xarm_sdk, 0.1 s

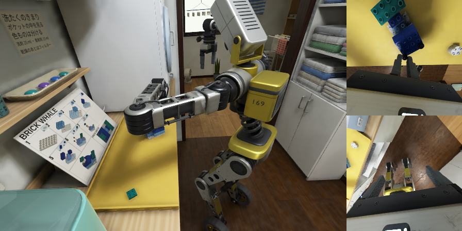R 311 -142 290, 0 0 -100, 0 -100 0, 110. L 320 265 84, 0 0 -100, 46 -89 0, 15. Base. Camera -214 734 571, 59 -61 -53, -74 -67 -6
right.set_servo_cartesian([310.8, -141.7, 290.1, -180.0, 0.0, 0.0])
right.set_gripper_position(850)
left.set_servo_cartesian([320.2, 265.5, 83.8, -179.8, 0.0, 27.3])
left.set_gripper_position(114)
base.move(0.0, 0.0, 0.0)

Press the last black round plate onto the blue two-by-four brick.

right.set_servo_cartesian([310.6, -141.9, 290.2, -180.0, 0.0, 0.0])
left.set_servo_cartesian([321.1, 264.4, 78.8, -179.8, 0.0, 27.3])
left.set_gripper_position(0)
base.move(-0.1, 0.1, 0.0)
